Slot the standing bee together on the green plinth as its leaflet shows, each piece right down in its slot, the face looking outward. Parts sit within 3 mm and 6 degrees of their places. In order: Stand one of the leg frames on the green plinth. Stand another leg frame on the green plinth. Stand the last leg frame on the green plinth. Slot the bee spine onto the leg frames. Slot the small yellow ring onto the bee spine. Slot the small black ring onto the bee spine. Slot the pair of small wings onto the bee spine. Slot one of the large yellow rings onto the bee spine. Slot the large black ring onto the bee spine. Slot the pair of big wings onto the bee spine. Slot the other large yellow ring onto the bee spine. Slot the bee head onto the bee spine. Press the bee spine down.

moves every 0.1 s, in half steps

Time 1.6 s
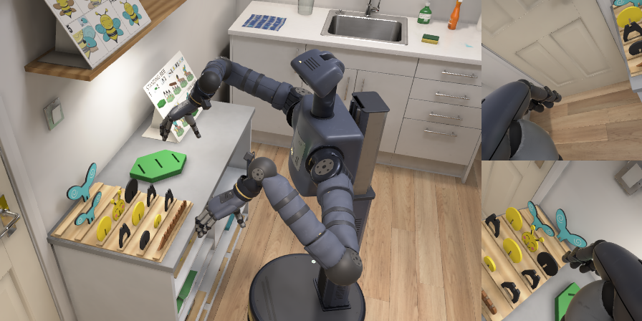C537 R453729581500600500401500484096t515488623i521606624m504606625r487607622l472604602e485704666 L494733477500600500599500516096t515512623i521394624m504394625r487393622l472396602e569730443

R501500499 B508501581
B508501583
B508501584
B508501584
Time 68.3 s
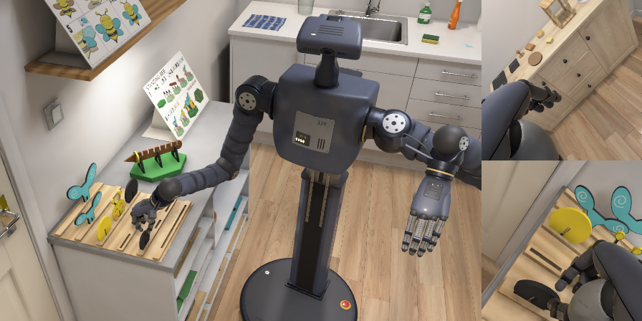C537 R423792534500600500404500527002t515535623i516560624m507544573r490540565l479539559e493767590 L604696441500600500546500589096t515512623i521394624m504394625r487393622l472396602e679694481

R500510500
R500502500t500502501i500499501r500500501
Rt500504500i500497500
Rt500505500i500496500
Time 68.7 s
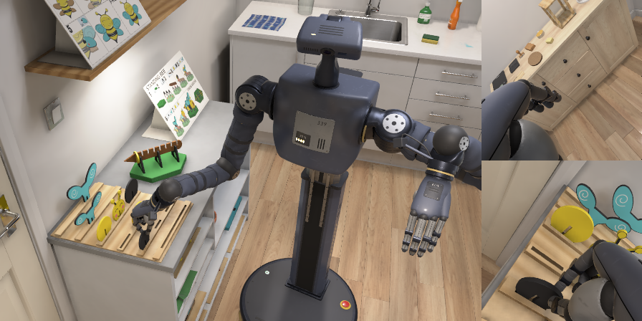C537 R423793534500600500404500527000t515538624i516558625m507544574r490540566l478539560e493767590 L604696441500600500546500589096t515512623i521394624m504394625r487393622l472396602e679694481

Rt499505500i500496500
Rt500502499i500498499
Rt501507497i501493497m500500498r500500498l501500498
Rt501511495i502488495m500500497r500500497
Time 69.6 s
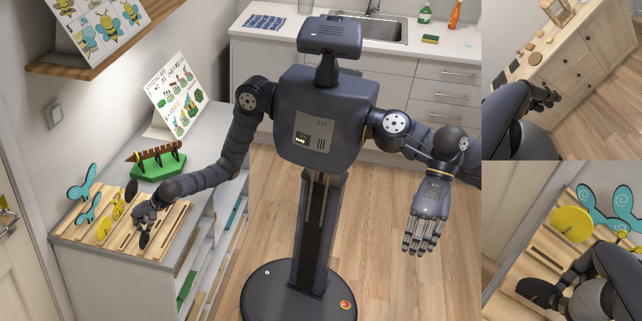C537 R423793534500600500404500527000t515540624i516556625m507544569r490540561l479539555e493767590 L604696441500600500546500589096t515512623i521394624m504394625r487393622l472396602e679694481

R499448504m500500497r500501497l500500498
R496426518501496501500
R493418537501492501500m500500497r500501498l500501498e469486521
R489428561500488500500e474486547
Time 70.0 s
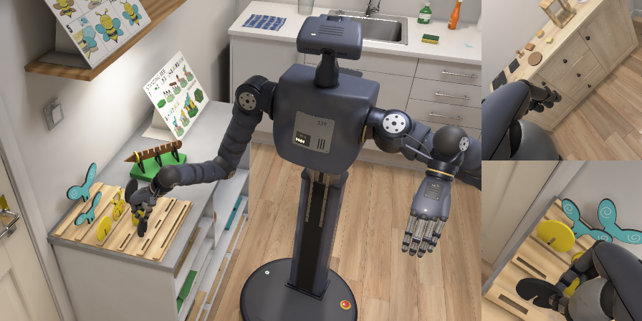C537 R423781536499600500403499525000t515540624i516556625m507544566r490541558l479539553e489766592 L604696440500600500546500589096t515512623i521394624m504394625r487393622l472396602e679694481

R485446582500484500500
R483466597499480501500m500501498r499501499l500501499
R482480601500478503500
R483486602500478503500
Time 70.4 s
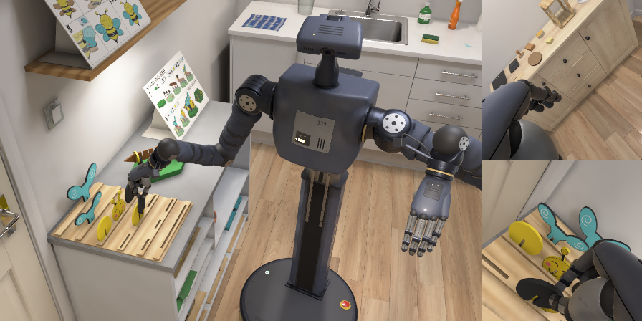C537 R419770557498600499401498510000t515540624i516556625m507545563r490542556l478541551e489763609 L604696441500600500546500589096t515512623i521394624m504394625r487393622l472396602e679694481

R482486604500480503500r500502499l500501500
R480488602500480503500
R480488602500478503500
R482488604500478503500
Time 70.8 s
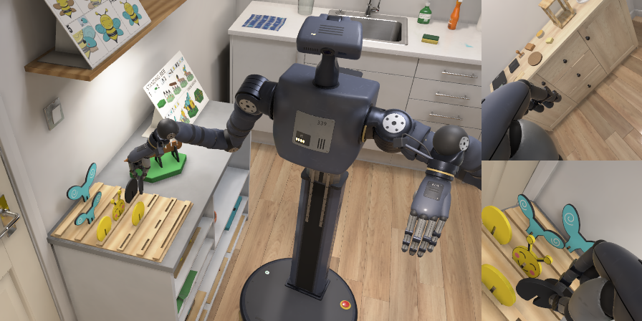C537 R414767580497600499400497494000t515540624i516556625m507545563r490543556l478542551e496758625 L604696441500600500546500589096t515512623i521394624m504394625r487393622l472396602e679694481

R482488604500480503500
R482488601499480504500
R482488601499480504500
R482488604500478503500
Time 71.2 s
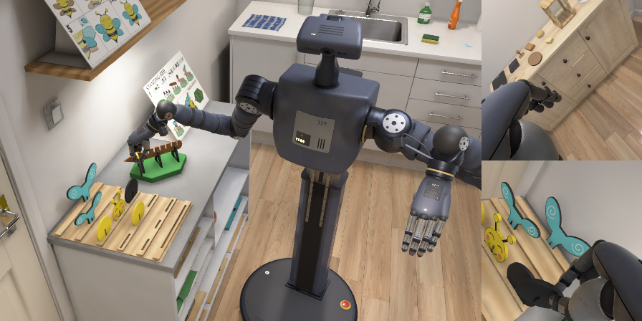C537 R410765602494600498403494478000t515540624i516556625m507545563r490543556l478542551e503751638 L604696441500600500546500589096t515512623i521394624m504394625r487393622l472396602e679694481

R482488604499478501500
R482486601499480501500
R482486601500480503500
R482488601500478503500
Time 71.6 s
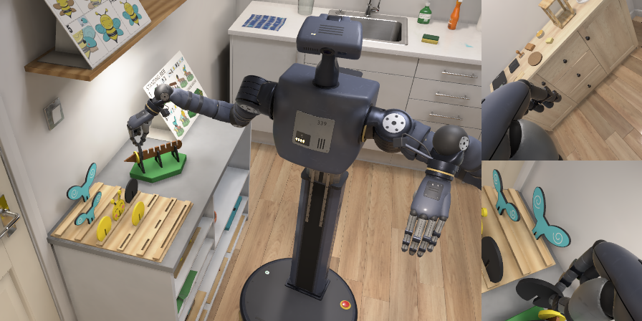C537 R406762622494600496407493465000t515540624i516556625m507545563r490543556l478542551e504743646 L604696441500600500546500589096t515512623i521394624m504394625r487393622l472396602e679694481

R484494592500480503500
R489512561500488503500
R495530528501494501500
R499524510
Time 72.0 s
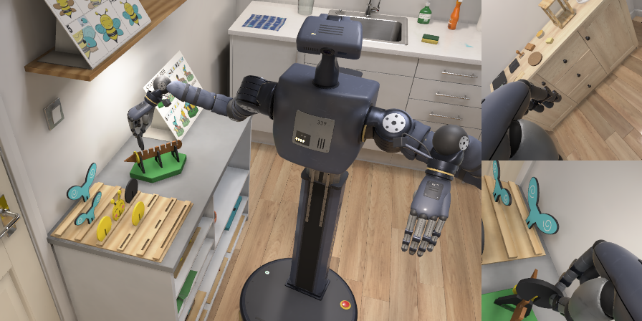C537 R403763638492600495412491454000t515540624i516556625m507545563r490543556l478542551e502740649 L604696441500600500546500589096t515512623i521394624m504394625r487393622l472396602e679694481

hold
R500500497500500500500
hold
R500500500
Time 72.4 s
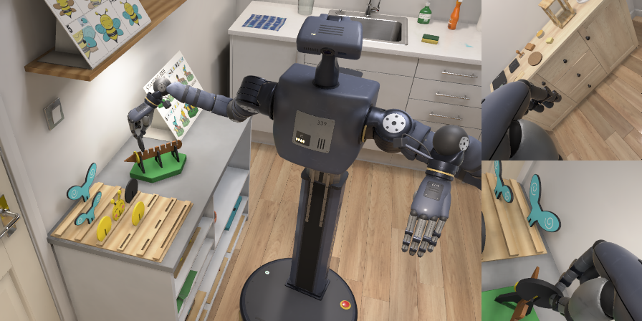C537 R403765639493600495412491453000t515540624i516556625m507545563r490543556l478542551e502740649 L604696441500600500546500589096t515512623i521394624m504394625r487393622l472396602e679694481

hold
R500502500499500499500
R500508500497498497500
R499512501497496497500
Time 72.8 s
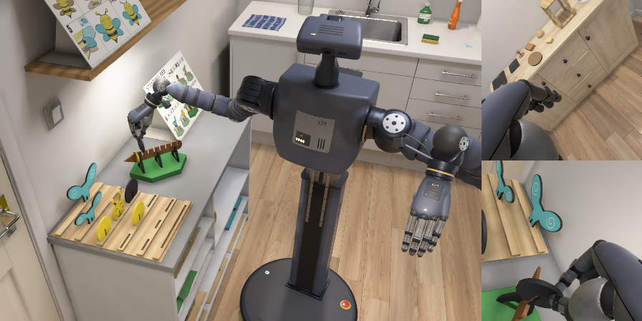C537 R403766639494600494413492452000t515540624i516556625m507545563r490543556l478542551e502740649 L604696441500600500546500589096t515512623i521394624m504394625r487393622l472396602e679694481

R499518501
R500524500499500499500
R501528501
R501532501
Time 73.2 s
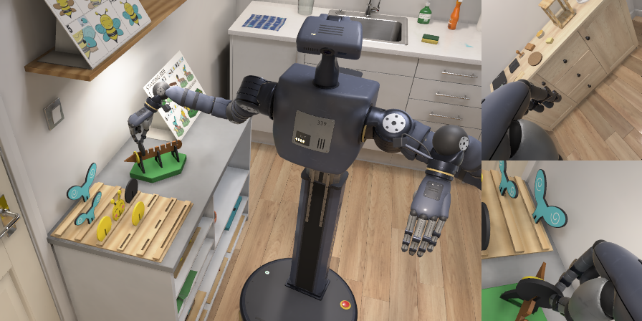C537 R403772639495600493413492452000t515540624i516556625m507545563r490543556l478542551e502741648 L604696441500600500546500589096t515512623i521394624m504394625r487393622l472396602e679694481

R500534500
R500536500
R500536500t503511496
R500526500
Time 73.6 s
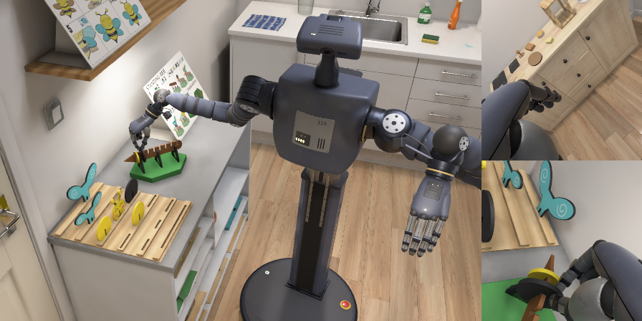C537 R403778639495600493413492452000t515540624i516556625m507545563r490543556l478542551e502744645 L604696441500600500546500589096t515512623i521394624m504394625r487393622l472396602e679694481

R500512500
hold
hold
R500500500t501506498i501494498
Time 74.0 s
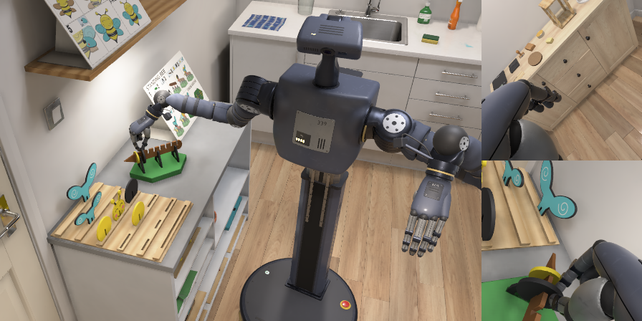C537 R403780639495600493413492452000t516540624i516556625m507545563r490543556l478542551e502744645 L604696441500600500546500589096t515512623i521394624m504394625r487393622l472396602e679694481

Rt500499500i500499500
R499498499t500499500i500502500
Rt500498500i500503500
R500500500t500497500i499503500
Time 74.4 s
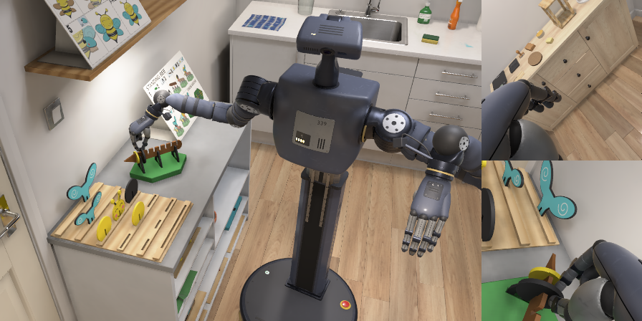C537 R403780639495600493413492452000t516538624i516559625m507545563r490543556l478542551e502744645 L604696441500600500546500589096t515512623i521394624m504394625r487393622l472396602e679694481

hold
Rt500496500m500499503r500498502l500499502
Rt500497500m500499504r500499504l501498503
R500496500m499499508r500498507l501498506
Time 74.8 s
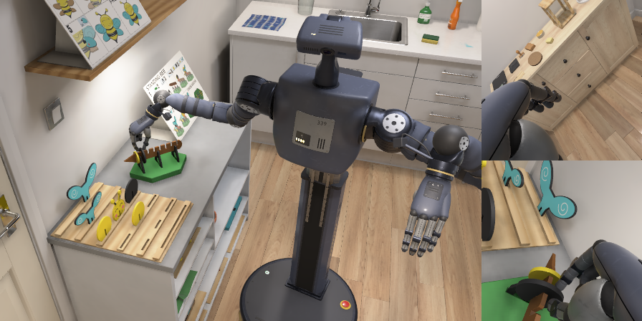C537 R403780639495600493413492452004t515534624i515561625m507544566r490542559l478540553e502744645 L604696441500600500546500589096t515512623i521394624m504394625r487393622l472396602e679694481

R500480500t500498500m499500505l500499504
R500462500i500501500m500500502r500500504l500500502
R500456500m500500502r500500502l500500502
R500460500r500500502
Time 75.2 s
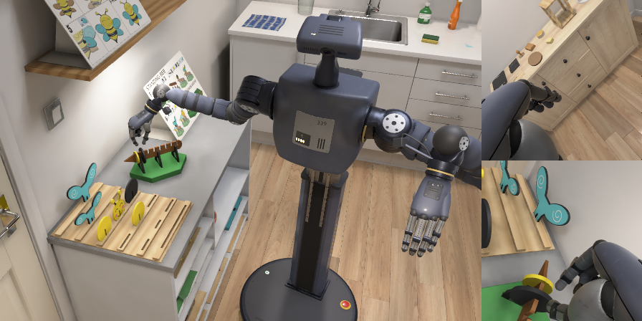C537 R403772639495600493413492452006t515532624i516561625m506544571r490541564l478539558e502742647 L604696441500600500546500589096t515512623i521394624m504394625r487393622l472396602e679694481

R500476500m500500502
Rm500500502r500500501l501500501
Rm500500502r500499501l501500501
Rm500500502
hold
Rt500495501i500506502m500500505
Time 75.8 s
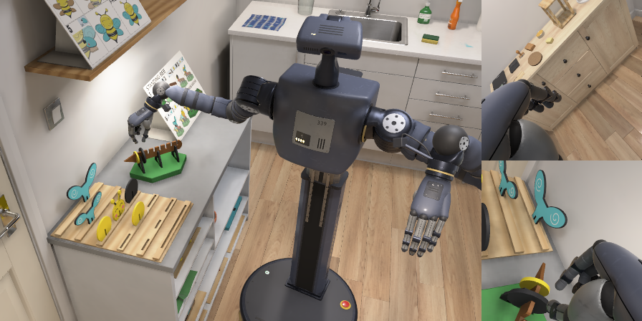C537 R403770639495600493413492452006t515532624i516562625m506544574r490540566l479539559e502741648 L604696441500600500546500589096t515512623i521394624m504394625r487393622l472396602e679694481

Rt499482503i501520503m499504521
Rt499467501i503532501m497525542
Rt500464498i507534497m499554544
Rt501473496i506524496m500552527
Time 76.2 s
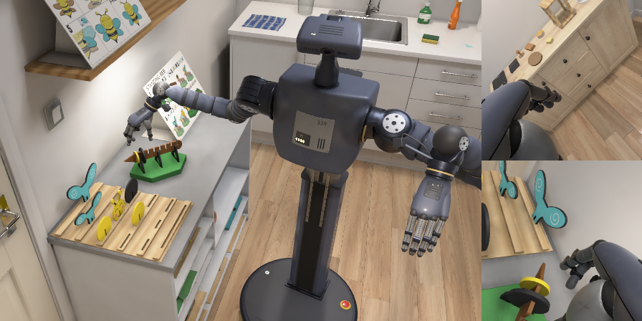C537 R403770639495600493413492452079t515496625i520599626m504581624r490540566l479539559e502741648 L604696441500600500546500589096t515512623i521394624m504394625r487393622l472396602e679694481

Ri505512497m503537507
Rm502516500
hold
R497500497t500504501i500493501m500496499
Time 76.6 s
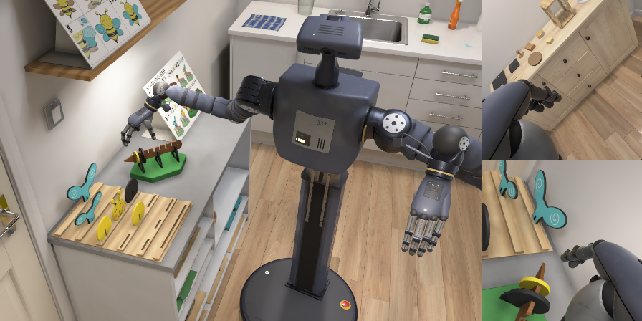C537 R403770639495600493413492452096t515488623i524606624m506606626r490540566l479539559e502741648 L604696441500600500546500589096t515512623i521394624m504394625r487393622l472396602e679694481

R490502479501506499500t500512501i500485501m500488499
R480504457501514499500t500514501i500486501m500489500
R471506434501520499500t500513500i500489500m500488500
R464508419501524499500t500512500i500489500m500488500
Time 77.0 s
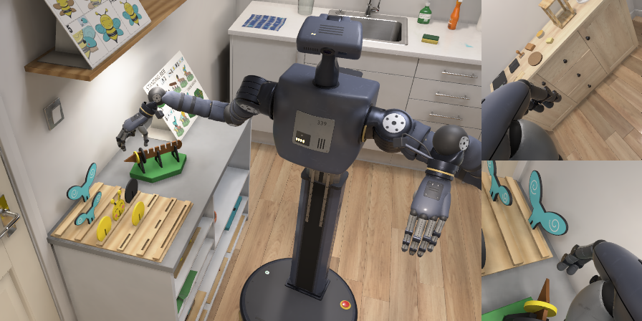C537 R398771628495600494408494462070t515504624i523588626m506590625r490540566l479539559e499743645 L604696441500600500546500589096t515512623i521394624m504394625r487393622l472396602e679694481

R459508412503526497500t500513500i500489500m500488500
R459508409503526497500t500513500i500489500m500488500
R459510409501528499500t500511500i500488500m500488500
R459510409501528499500t500509500i500487500m500488500
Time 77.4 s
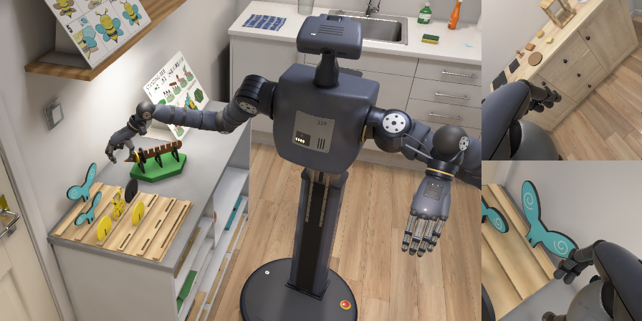C537 R389774608497600497402496482040t515519624i524572626m506575625r490540566l479539559e490747638 L604696441500600500546500589096t515512623i521394624m504394625r487393622l472396602e679694481

R459508409500526497500t500509500i500494500m500489500
R461508411500526497500t500508500i500495500m500495500
R459510412501528499500t500503500m500496500
R458510411503528497500t500499500m500499500
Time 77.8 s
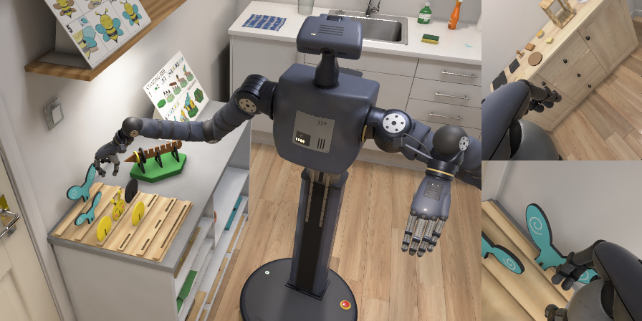C537 R382775591498600498400498499025t515527625i524566626m506567625r490540566l479539559e477750625 L604696441500600500546500589096t515512623i521394624m504394625r487393622l472396602e679694481

R459508409503526497500t500504499i500497499m500496499
R461508411501526499500t500502500i500500499m500499500
R461510413501526499500t500504499i500498499m500498499
R464510419501524499500t499500500i500501500m500501500
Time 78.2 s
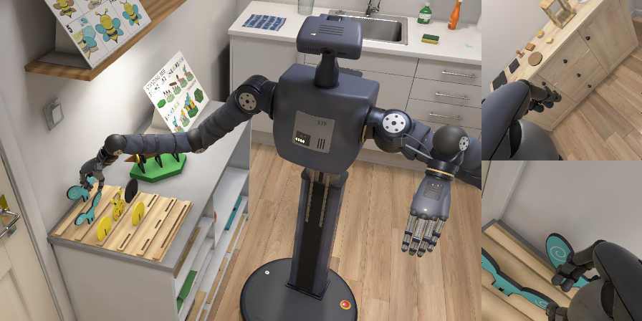C537 R372778570500600500402500522020t515529624i524564625m506564625r490540566l479539559e464749608 L604696441500600500546500589096t515512623i521394624m504394625r487393622l472396602e679694481

R476518444501516499500
R489528473500508500500t500499501
R498522493
hold
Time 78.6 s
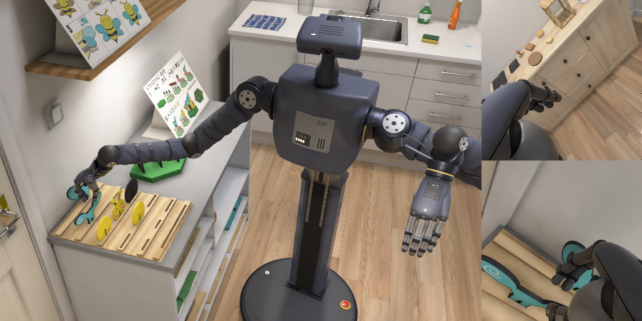C537 R370782564501600500404500527022t515528625i524565625m506565625r490540566l479539559e461749599 L604696441500600500546500589096t515512623i521394624m504394625r487393622l472396602e679694481

R500500500
hold
R500504500t500502500i500498501m500498501
R499522501t500505499i500499500m500499500
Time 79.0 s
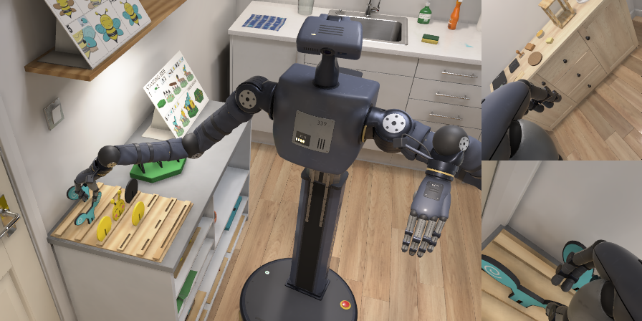C537 R370783564500600500404500527020t515530625i524564626m506564625r490540566l479539559e461749599 L604696440500600500546500589096t515512623i521394624m504394625r487393622l472396602e679694481

R499540501t500502500i500498500m500498500
R499546501
R500542500499500501500t500503500i500497500m500496500
R500526500t500505500i500496500m500495500
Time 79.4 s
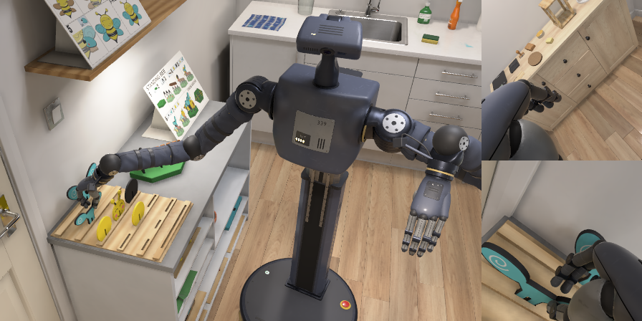C537 R369792564500600499404500527014t515533625i524561625m506561625r490540566l479539559e463750598 L604696441500600500546500589096t515512623i521394624m504394625r487393622l472396602e679694481

R500510500t500505500i500495500m500495500
R500502500t500505500i500495500m500495500
Rt500505500i500495500m500495500
Rt500505500i500495500m500495500
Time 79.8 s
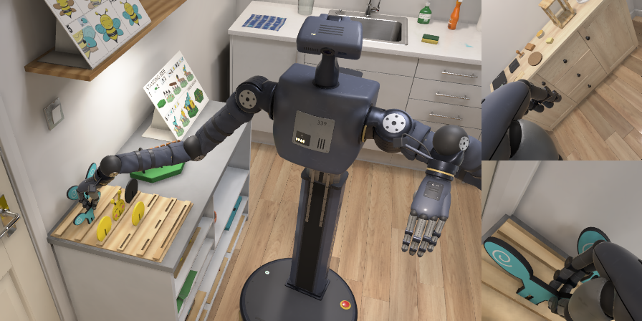C537 R369793564500600499404500527004t515537625i524556626m506556626r490540566l479539559e463751598 L604696441500600500546500589096t515512623i521394624m504394625r487393622l472396602e679694481

Rt500502499i500499499m500499499
Rt500507497i499498499m500498498r500500499
Rt501512495i499497498m500496497r500500497l500500497
Rt501513495i499495498m500495497
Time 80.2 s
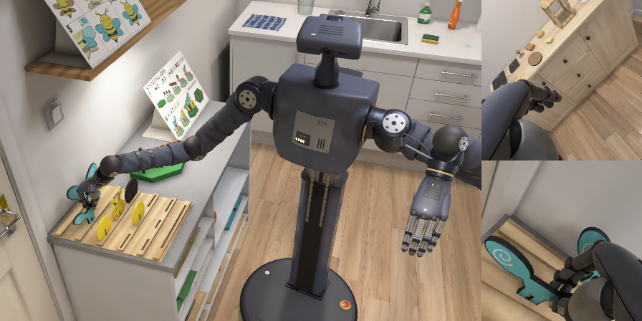C537 R369793564500600499404500527002t515539624i524556625m507556625r490540564l479539558e463751598 L604696441500600500546500589096t515512623i521394624m504394625r487393622l472396602e679694481

Rt501511496r500500497
Ri499494498r500500497l501501498
Rm499494498l501501498
R500494500r500500497l501501498
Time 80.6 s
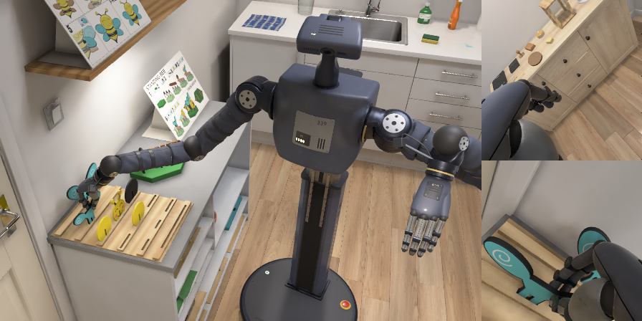C537 R369793564500600499404500527002t515539624i524556625m507556625r490540561l479540555e463751598 L604696441500600500546500589096t515512623i521394624m504394625r487393622l472396602e679694481

R501474501l500500498
R504450507500498500500r500501497l500500498
R515434528500492500500
R527432550500486500500l500501498
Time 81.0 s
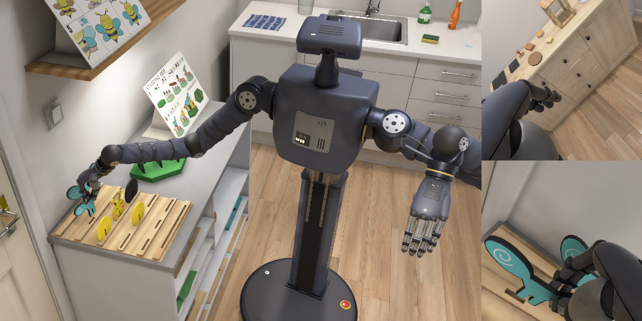C537 R371782568500600500403500523002t515539624i524556625m506555625r490541558l479541552e463750602 L604696440500600500546500589096t515512623i521394624m504394625r487393622l472396602e679694481

R539446573500480500500
R545464586501476501500r499501499
R549474591501474501500
R548474589501472499500
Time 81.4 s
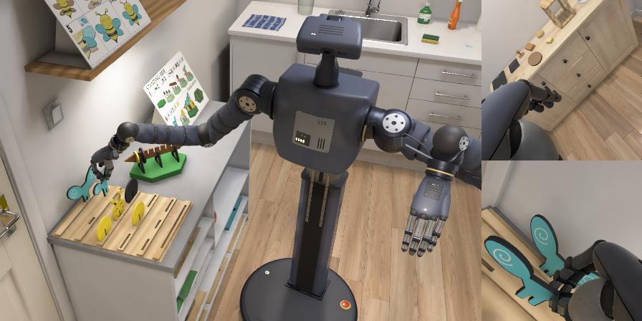C537 R380774584498600500400498508002t515539624i524556625m506555625r490542557l478541551e473750619 L604696441500600500546500589096t515512623i521394624m504394625r487393622l472396602e679694481

R548472589501472499500r500501499
R548472589500474500500
R549474591501474501500
R549474591501474501500
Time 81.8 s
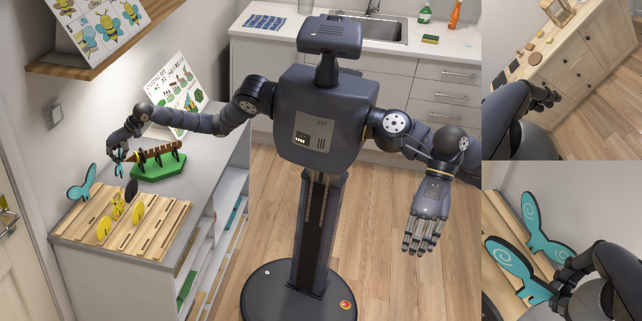C537 R392768606498600501401498485002t515539624i524556625m506555625r490542556l478541551e485748634 L604696441500600500546500589096t515512623i521394624m504394625r487393622l472396602e679694481

R548474589500474500500
R548474589500474500500
R548474589501474501500
R548474589501474501500
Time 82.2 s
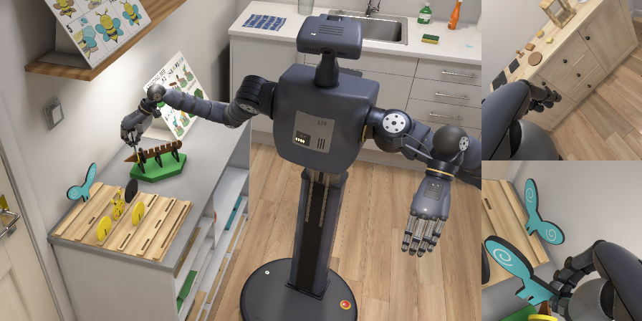C537 R402762625496600501406497466002t515539624i524556625m506555625r490542556l478541551e497744644 L604696441500600500546500589096t515512623i521394624m504394625r487393622l472396602e679694481

R549474591501474499500
R549478588501474499500
R542492578500476500500
R533510564500482500500
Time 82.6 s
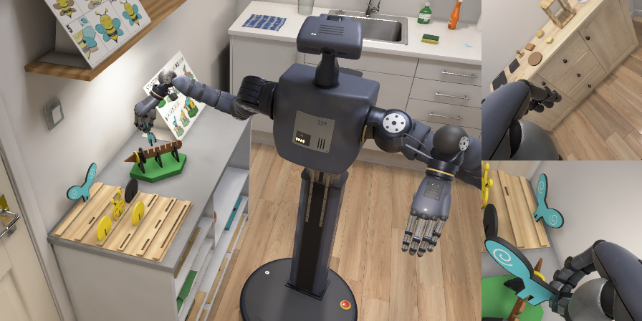C537 R412759643496600500414497449002t515539624i524556625m506555625r490542556l478541551e505739650 L604696441500600500546500589096t515512623i521394624m504394625r487393622l472396602e679694481

R518528536500490500500
R506538511
R500528500
hold
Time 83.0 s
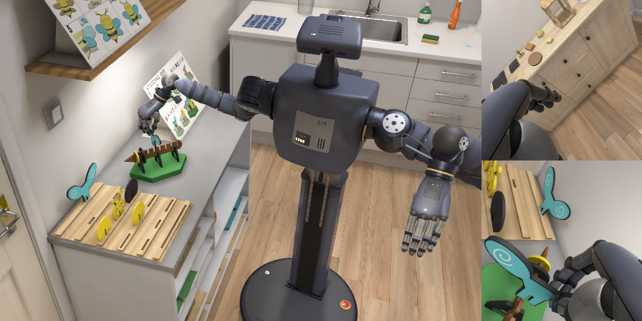C537 R413765646496600500416497447002t515539624i524556625m506555625r490542556l478541551e508740650 L604696441500600500546500589096t515512623i521394624m504394625r487393622l472396602e679694481

hold
hold
R501500501499500501500
R500502503494500503500
R500506503493500502500
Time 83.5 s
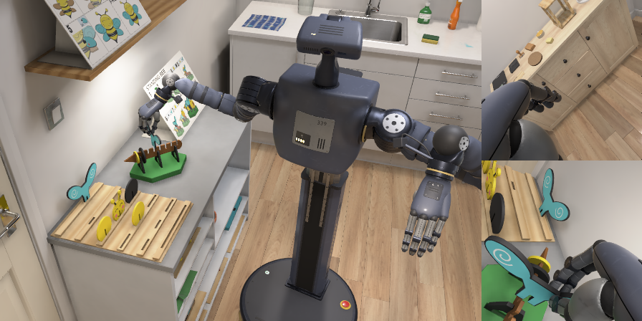C537 R413765646495600498416494447002t515539624i524556625m506555625r490542556l478541551e508740649 L604696441500600500546500589096t515512623i521394624m504394625r487393622l472396602e679694481

R500510503494500503500
R501514501
R500516500
R500522500
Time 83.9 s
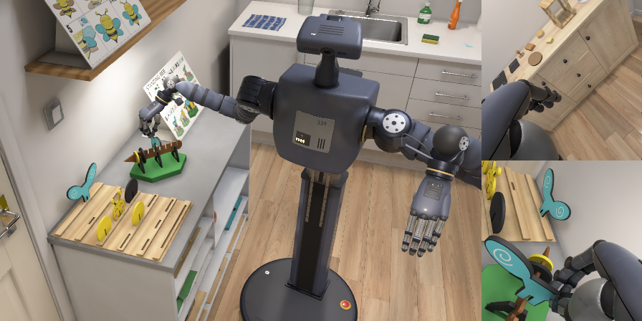C537 R413768647494600496416492447002t515539624i524556625m506555625r490542556l478541551e509742648 L604696441500600500546500589096t515512623i521394624m504394625r487393622l472396602e679694481

R500528500
R500530500
R500530500
R500530500
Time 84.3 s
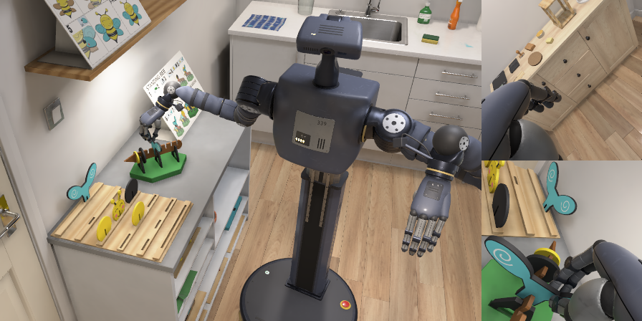C537 R413774647494600496416493447002t515539624i524556625m506555625r490542556l478541551e510744646 L604696441500600500546500589096t515512623i521394624m504394625r487393622l472396602e679694481

R500528500
R500518500
hold
hold
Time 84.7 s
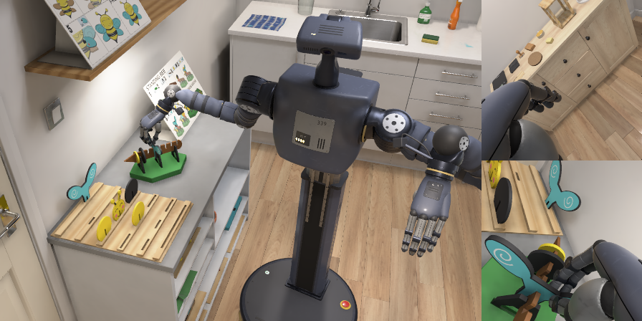C537 R413778647494600496416492447002t515539624i524556625m506555625r490542556l478541551e510745645 L604696441500600500546500589096t515512623i521394624m504394625r487393622l472396602e679694481

hold
hold
Rt501505499i499497499m500497499
R500498500t500499500i500499500m500499500
Rt500499500i500502500m500502500
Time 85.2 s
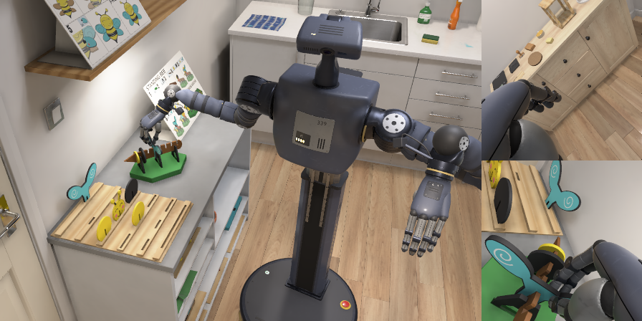C537 R413778647494600496416493447004t515537624i524556625m506556625r490542556l478541551e510745645 L604696441500600500546500589096t515512623i521394624m504394625r487393622l472396602e679694481

Rt500498500i500503500m500503500
Rt500497500i500504500m500504500
Ri500503500m500503500
Ri500502500m500503500r500500503l500500503
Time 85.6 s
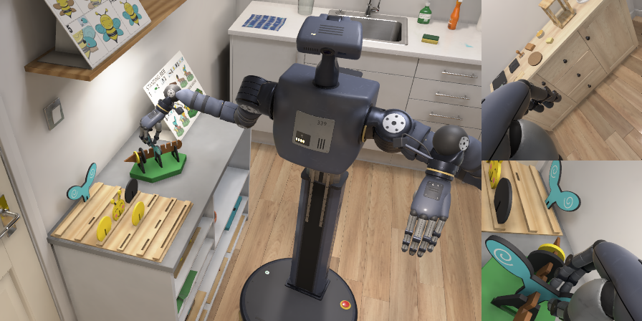C537 R413778647494600496416493447011t515534624i524560625m506560625r490542556l478541551e510745645 L604696441500600500546500589096t515512623i521394624m504394625r487393622l472396602e679694481

Rt500498500r500499504l500499503
R500496500i500501500r500498507l501498506
R501476499
R501454493500502500500r500499505l500500503
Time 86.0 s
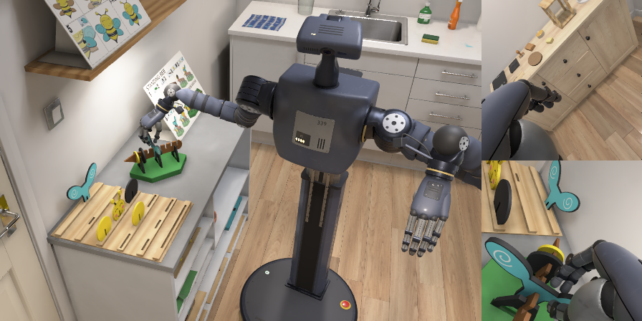C537 R413776646494600496416493447014t515532624i524561625m506561625r490540563l479539557e510745646 L604696441500600500546500589096t515512623i521394624m504394625r487393622l472396602e679694481

R498442470499510499500r500500502l500500502
R498444443500516497500t500496500i500504500m500504500r500500502
R499468419500522497500
R499496405500526497500l500500501
